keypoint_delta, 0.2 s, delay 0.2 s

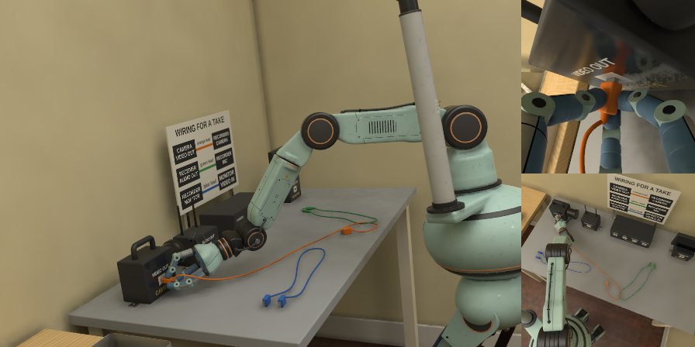R -313 542 1407, -89 28 -35, 25 96 12, 9, tips 0 -10 142, 6 12 147, -11 11 150. Base. Camera 587, -2 20 98, 99 12 0

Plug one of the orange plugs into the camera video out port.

R488501506501508502497490499t500518489i493480491m509484493 B500500500
